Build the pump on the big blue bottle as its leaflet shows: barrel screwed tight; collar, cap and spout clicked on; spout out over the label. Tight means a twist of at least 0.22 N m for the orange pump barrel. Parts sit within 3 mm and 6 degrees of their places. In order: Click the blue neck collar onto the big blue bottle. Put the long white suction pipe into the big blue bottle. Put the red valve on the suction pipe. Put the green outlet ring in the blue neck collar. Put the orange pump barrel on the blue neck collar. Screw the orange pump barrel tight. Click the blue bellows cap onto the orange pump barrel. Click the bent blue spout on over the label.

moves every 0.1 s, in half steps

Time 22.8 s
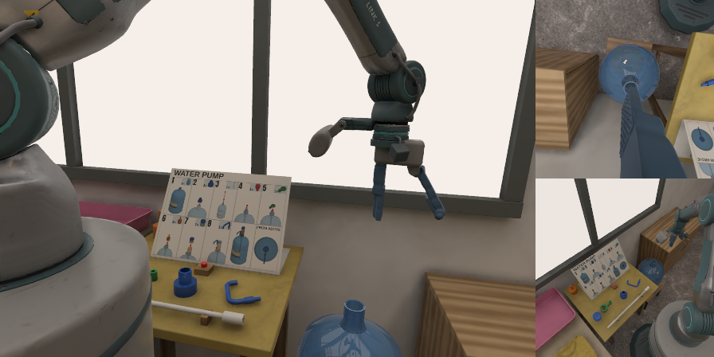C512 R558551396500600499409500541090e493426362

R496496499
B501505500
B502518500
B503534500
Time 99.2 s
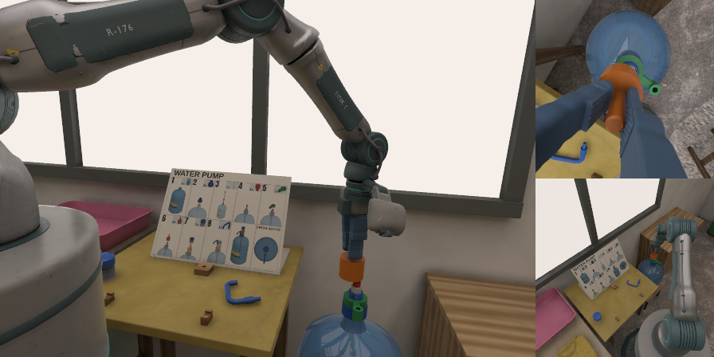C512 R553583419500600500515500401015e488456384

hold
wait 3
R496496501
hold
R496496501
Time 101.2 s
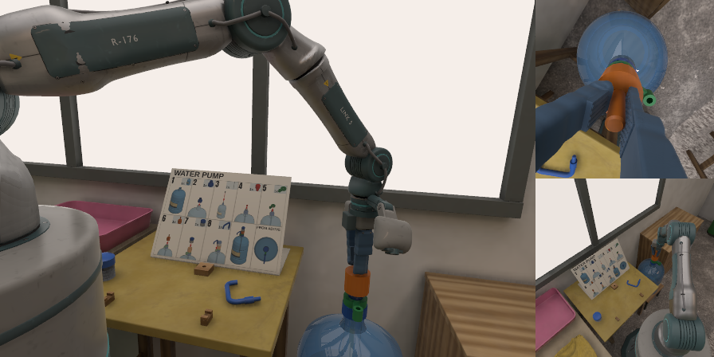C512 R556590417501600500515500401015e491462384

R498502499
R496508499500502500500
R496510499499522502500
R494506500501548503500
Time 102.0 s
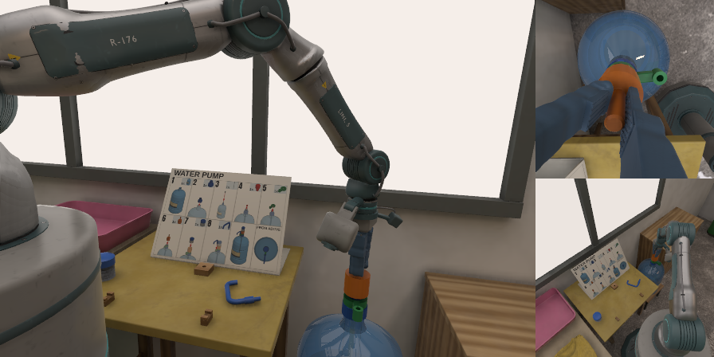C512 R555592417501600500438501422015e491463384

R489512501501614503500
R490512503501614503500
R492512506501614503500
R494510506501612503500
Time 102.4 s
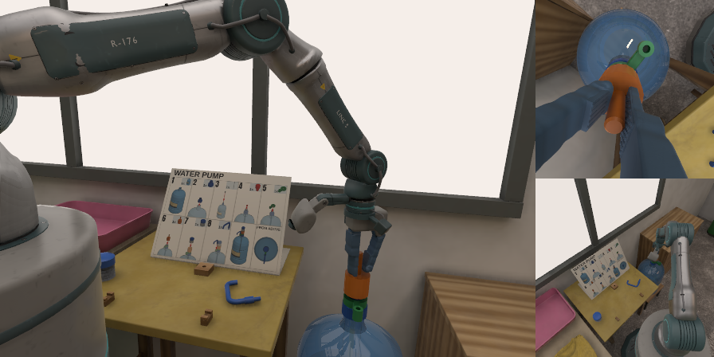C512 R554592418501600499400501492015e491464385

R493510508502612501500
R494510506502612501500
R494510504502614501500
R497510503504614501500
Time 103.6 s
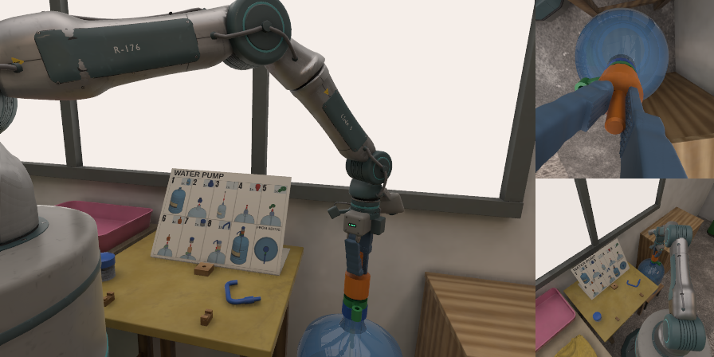C512 R557593420500600499572501569015e492467386

R499510491502612501500
R497510490503614499500
R495510490503614499500
R493510489502612501500
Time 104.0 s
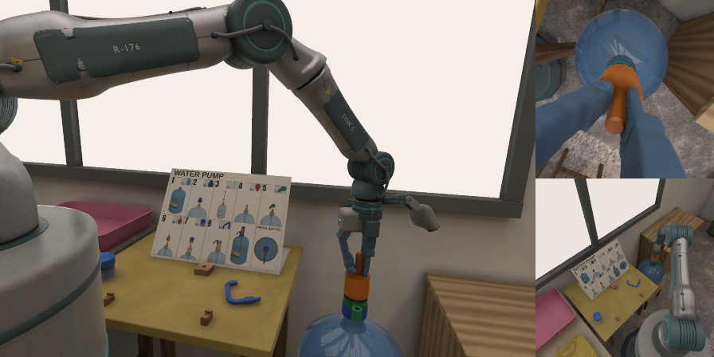C512 R558593418500600500600500494015e492467385

R492510491502612501500
R491510490500610500500
R492506493500590500500
R491502495502566501500
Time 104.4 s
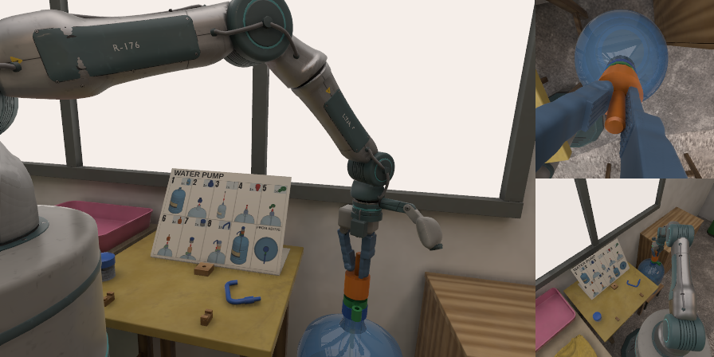C512 R558593417500600500572500431015e492466385

R493500496500536500500
R494500498
hold
hold
R496496499
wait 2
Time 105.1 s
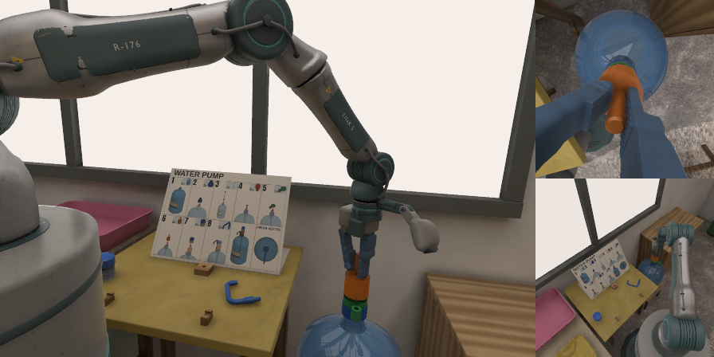C512 R557593417500600500565499424015e492466384

hold
R498496499500500500511
hold
hold
hold
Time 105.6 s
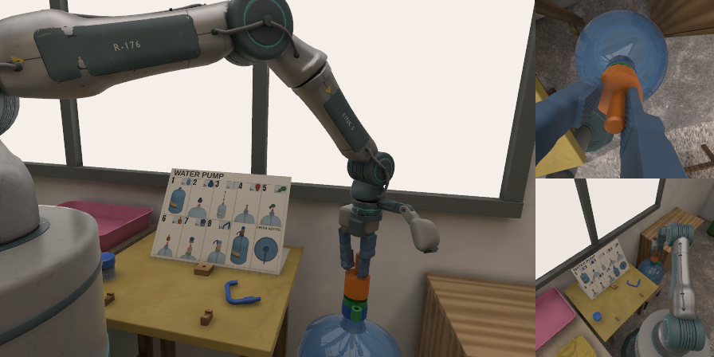C512 R557593417500600499565499424026e492466384

R499494497500492500500
R501490496500470500500
R505488497501444498500
R505490504501414498500
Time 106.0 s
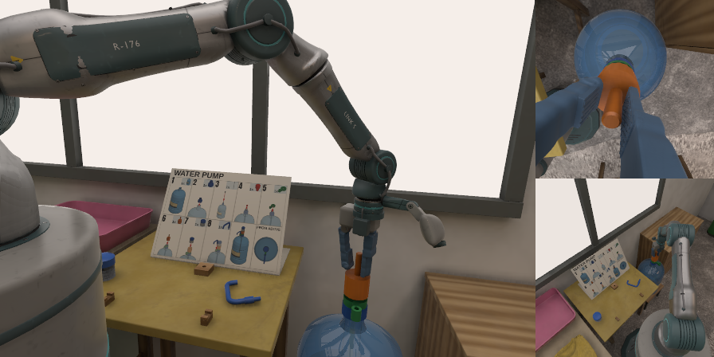C512 R558592417500600500584500446026e492465384

R503494510500394500500
R501496511500388500500
R498498512501386498500
R494498511501386498500
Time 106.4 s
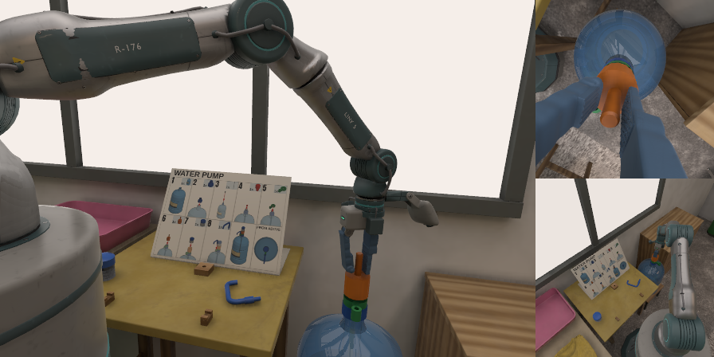C512 R559592419500600500597500525026e492467385

R492498510501386498500
R490496509501388498500
R489496507501388498500
R485496506498386499500
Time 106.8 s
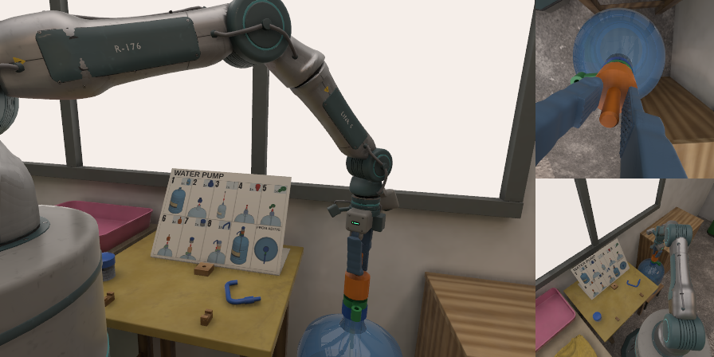C512 R558591421501600500547500588026e491466386

R484498503498386499500
R485496501500386500500
R486496497500388500500
R485496495500388500500
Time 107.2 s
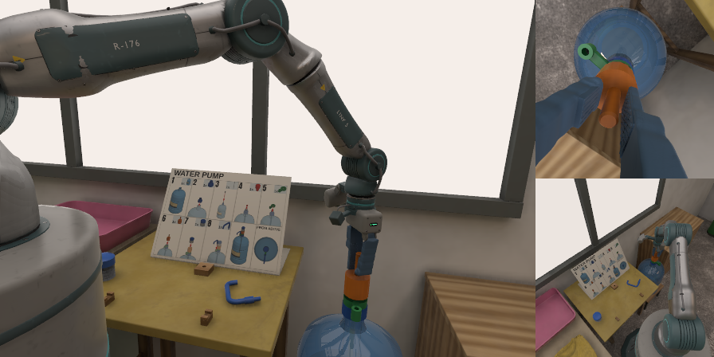C512 R555592422501600500467501594026e490465387

R485498493500386500500
R486496491500386500500
R489498488498388499500
R494496487498388499500
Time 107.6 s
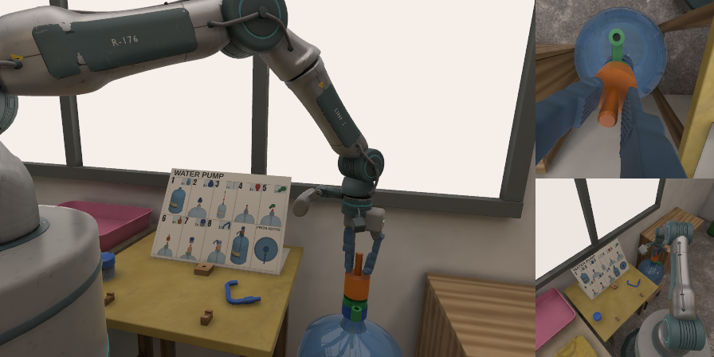C512 R553592420501600500408501539026e490462386

R494496487498386499500
R496496486498386499500
R498496487498386499500
R503498486498386499500
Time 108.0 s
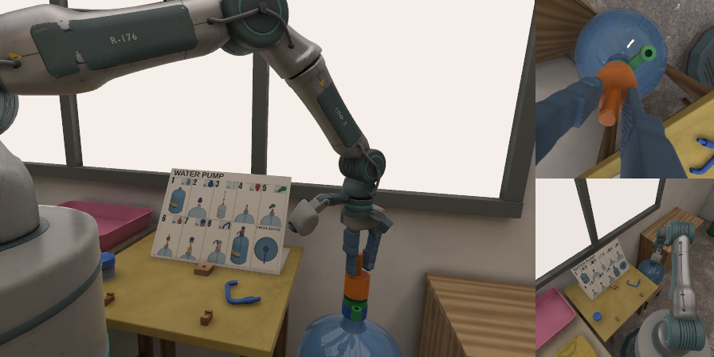C512 R553591417500600500409500458026e490461385

R504498489498388499500
R506498489498388499500
R507496492498386499500
R511496493501386498500
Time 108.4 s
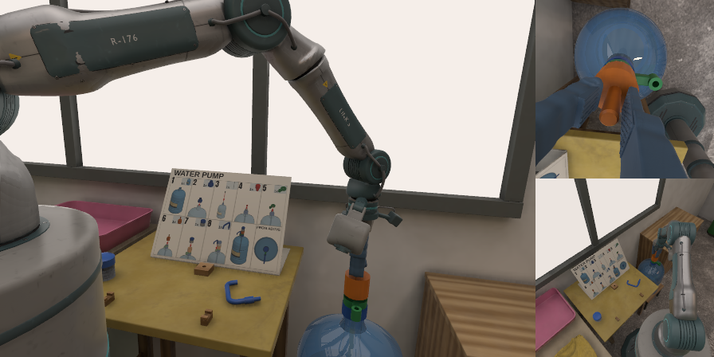C512 R555592416500600500470500404026e491462384

R510496497501396498500
R506496500499416497500
R503496503499444497500
R499496502501474498500
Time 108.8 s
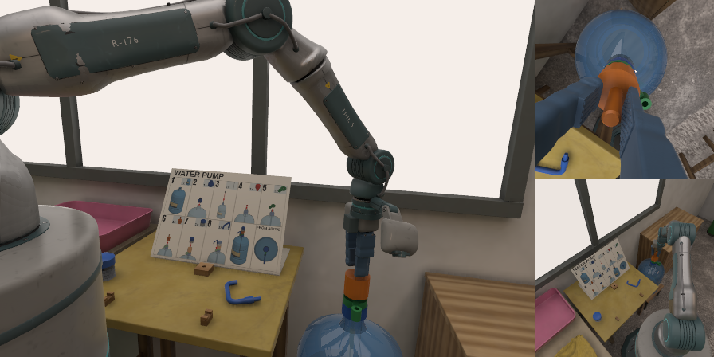C512 R557591416500600500524500403026e492463384

R498498499500492500500
R496498499500500500500
hold
R496496501500502500495
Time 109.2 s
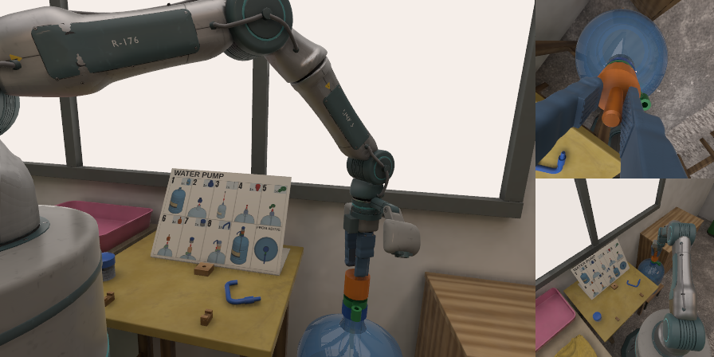C512 R556592416500600500525500403026e492464384

R497496501
R497496503500500500482
hold
hold
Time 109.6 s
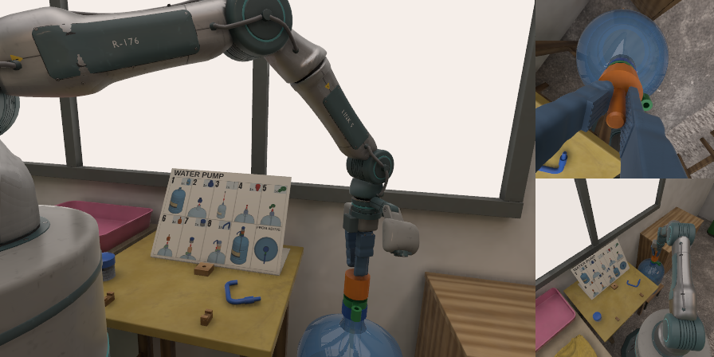C512 R556592417500600500524500403015e492464384

R498496499
R498500499
R496506499
R494512498501508498500
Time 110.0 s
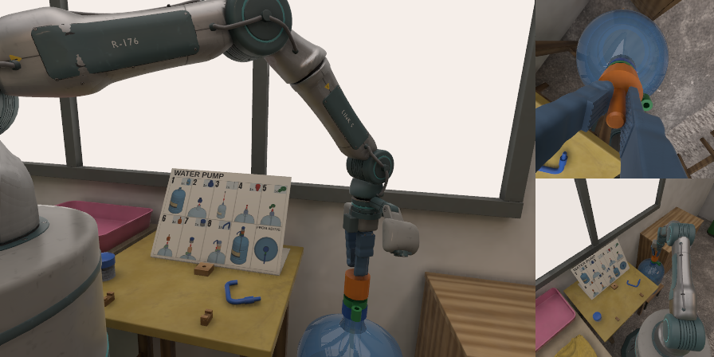C512 R556592417500600500524500403014e492464384

R492518497501530498500
R491520497500558500500
R486520497502586501500
R486518497501606503500
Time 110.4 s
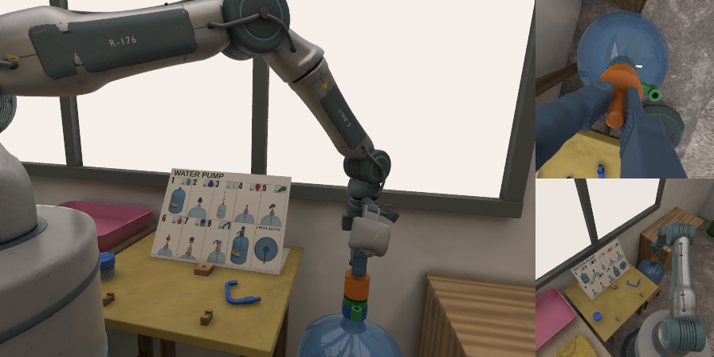C512 R555592417502600500476500403014e491464384

R487514500501614503500
R487512502503616503500
R489510502503616503500
R490510505503614503500
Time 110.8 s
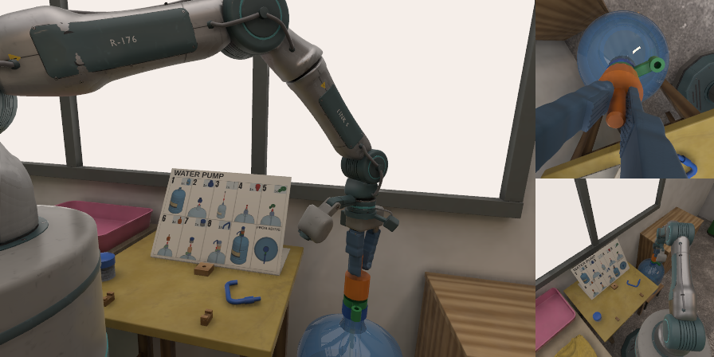C512 R554592418501600499412500453014e491463385

R490510505503614503500
R492510506504616501500
R494510506504616501500
R496510507504614501500
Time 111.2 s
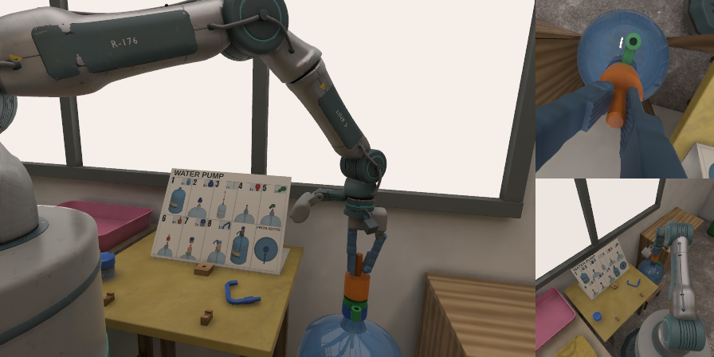C512 R554592419501600499406501533014e490464386

R496512505504614501500
R498510506504616501500
R499510504504616501500
R499510502504616501500
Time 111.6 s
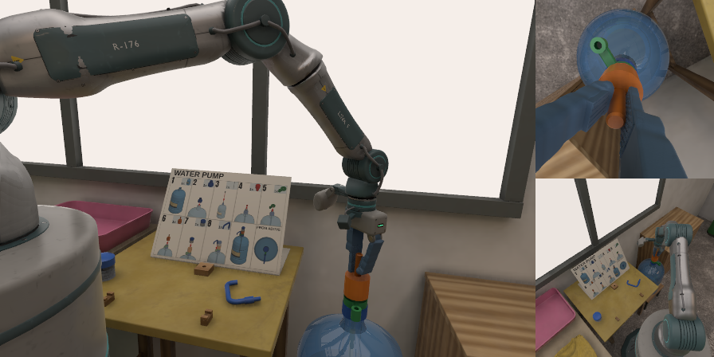C512 R555592420500600499462501592014e491465386

R500510500504614499500
R500510500503614499500
R501512498502616501500
R501512498504616501500
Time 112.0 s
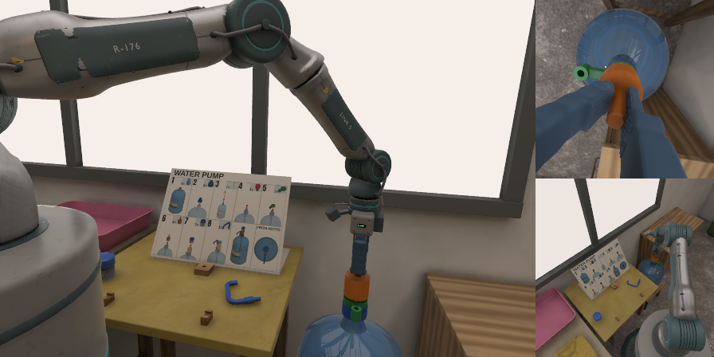C512 R557592420500600499543501590014e491467386

R499510496503616499500
R499510496503616499500
R498512493503616499500
R498512493503614499500
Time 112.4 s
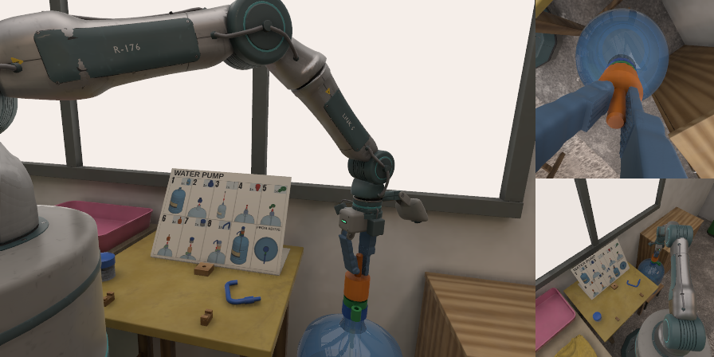C512 R558592419500600499596501529014e492467386

R496510492503614499500
R494512492503616499500
R492512491503616499500
R492510493503606499500
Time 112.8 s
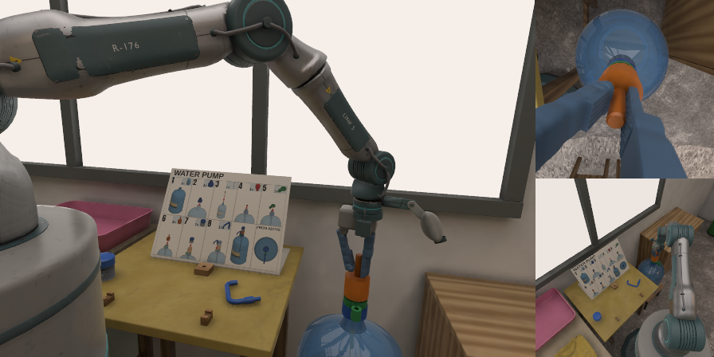C512 R558592417500600500586500449014e492467385

R493504496502586501500
R495502496500558500500
R496500499501530498500
R496500499
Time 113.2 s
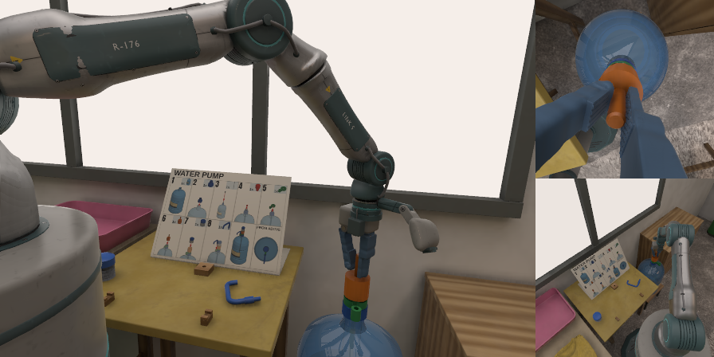C512 R557593417500600500563500422014e492466384

hold
hold
R496496499500500500500
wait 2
R498496499
R498496499500500500511
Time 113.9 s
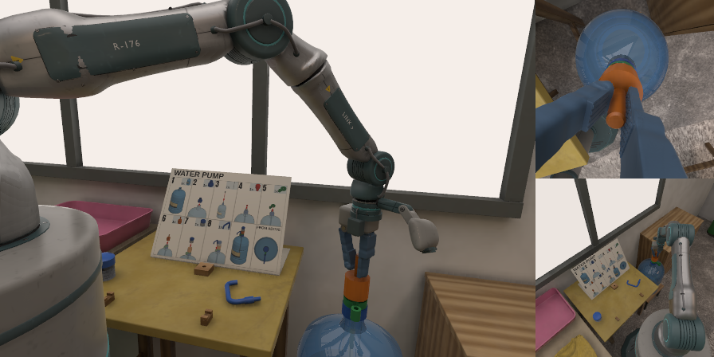C512 R557593417500600499563500422014e492465384

hold
hold
hold
R499496497501494498500
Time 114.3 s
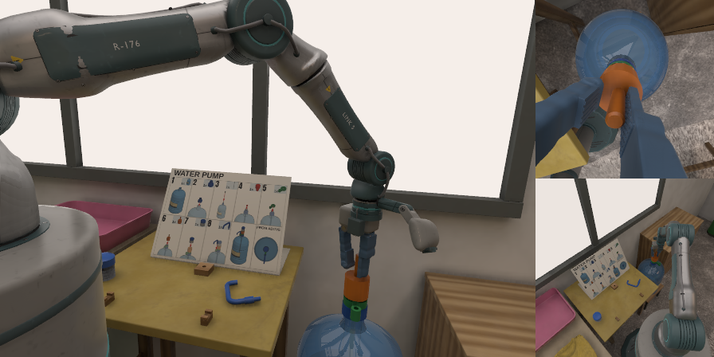C512 R557592417500600499563500422025e492465384

R503498497501474498500
R507498498500450500500
R506498502500420500500
R504496508501396498500
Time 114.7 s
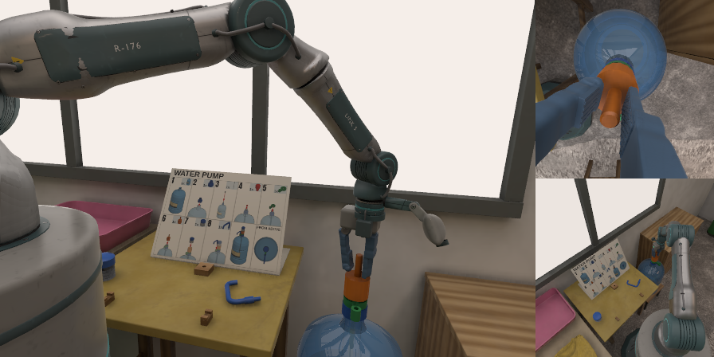C512 R559593417500600500590500457025e492467384

R501496511501386498500
R498496512499386497500
R494498511499386497500
R494498511501386498500
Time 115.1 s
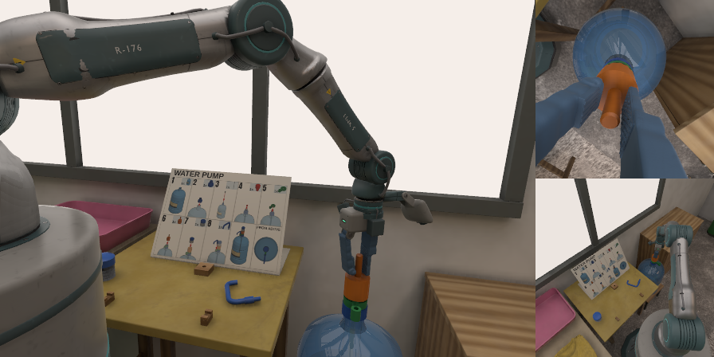C512 R559592420501600499592500539026e492467386

R490496509500386500500
R489496507500386500500
R487496506500386500500
R486498504500386500500
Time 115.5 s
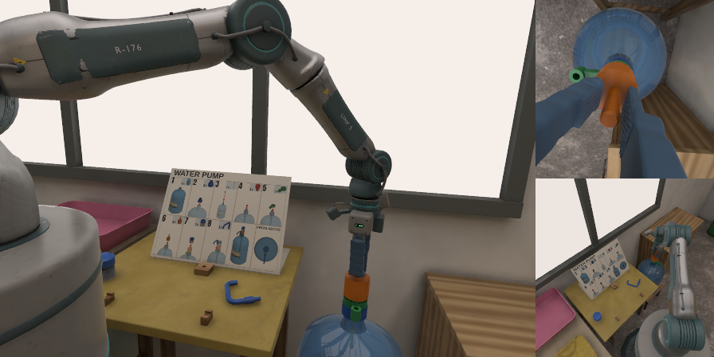C512 R557592422500600500533500594025e491467387

R484498503500386500500
R484496499501388498500
R485496495501388498500
R485496493498386499500
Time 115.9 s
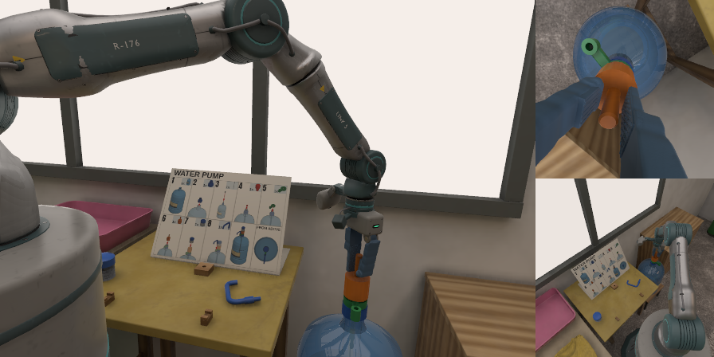C512 R554592421501600500453500588025e490465387

R488498492498386499500
R491498490500386500500
R492496487500386500500
R492496485498386499500
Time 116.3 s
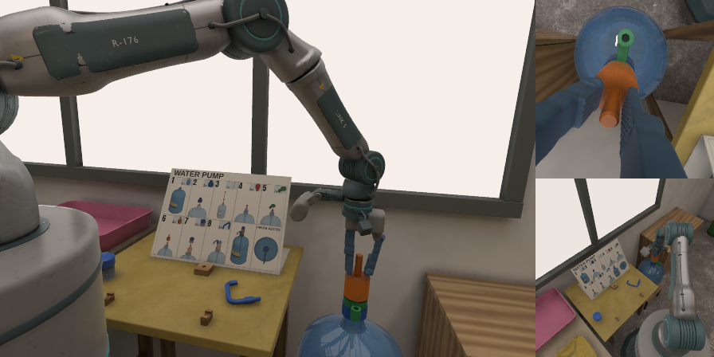C512 R553593419500600501403500524025e490463386

R496496486498386499500
R500496487498386499500
R502496488498386499500
R502498488499386497500
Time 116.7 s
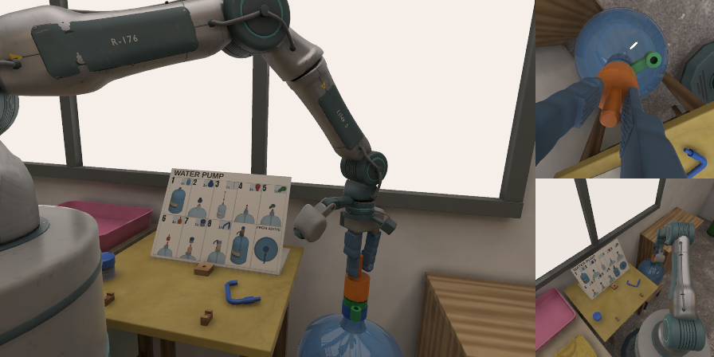C512 R553592417500600500417500444025e491462385

R506498489499386497500
R508496490499388497500
R509496492498388499500
R510496497499392497500
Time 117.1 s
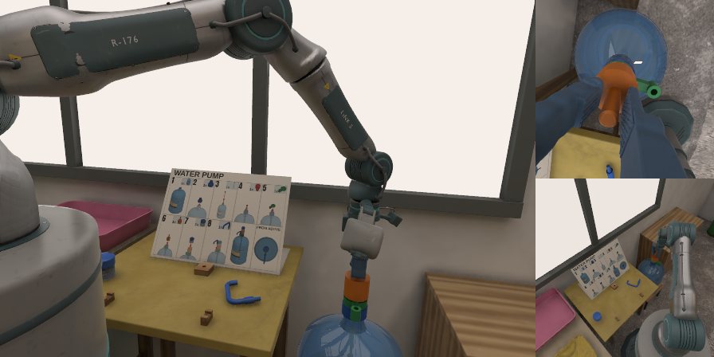C512 R556592415500600500486500401025e492463383

R506498500499410497500
R503498503499436497500
R499496502500468500500
R498496499500490500500
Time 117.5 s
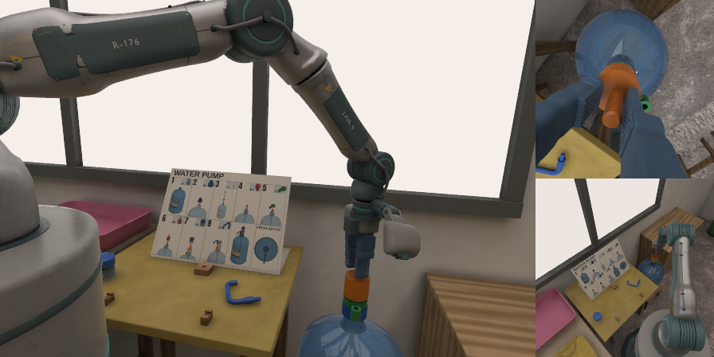C512 R557592416500600500525500403025e492464384

hold
hold
hold
R497496501501502498495
R497496503
